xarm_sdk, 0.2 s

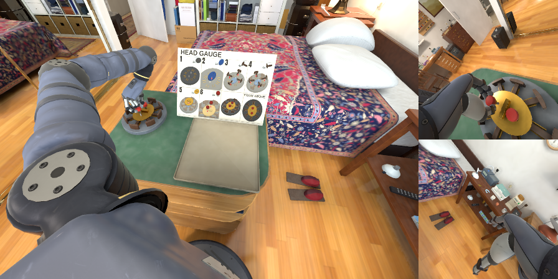R 539 -211 294, -1 0 -100, 80 -60 0, 96, tips 15 -12 123, 21 106 124, 4 106 125, -13 107 122, -28 104 102. L 346 667 83, 0 0 -100, 100 -8 0, 18, tips 15 -30 124, 23 -63 125, 6 -63 125, -10 -42 56, -22 -42 51. Base. Camera 109 49 554, 49 41 -77, 64 -77 0
right.set_servo_cartesian([539.5, -211.4, 294.0, -179.8, 0.2, 52.9])
right.set_gripper_position(850)
right.move_thumb(14.9, -12.0, 123.1)
right.move_index(21.1, 105.7, 124.2)
right.move_middle(3.9, 106.3, 125.3)
right.move_ring(-12.5, 106.7, 121.6)
right.move_little(-28.2, 104.4, 102.2)
left.set_servo_cartesian([346.3, 667.2, 83.5, -179.9, 0.2, 85.2])
left.set_gripper_position(162)
left.move_thumb(15.5, -29.7, 124.1)
left.move_index(23.4, -63.1, 124.7)
left.move_middle(6.1, -62.9, 125.4)
left.move_ring(-10.1, -42.1, 56.3)
left.move_little(-21.8, -41.9, 51.2)
base.move(0.0, 0.0, 0.0)

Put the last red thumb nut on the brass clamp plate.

right.set_servo_cartesian([539.4, -211.5, 293.9, -179.8, 0.2, 52.9])
left.set_servo_cartesian([346.4, 667.3, 81.3, -179.9, 0.2, 85.7])
left.set_gripper_position(30)
left.move_thumb(15.6, -40.6, 121.2)
left.move_index(22.6, -58.4, 123.3)
left.move_middle(6.0, -57.0, 123.3)
left.move_ring(-10.3, -42.3, 56.0)
left.move_little(-21.4, -41.9, 51.1)
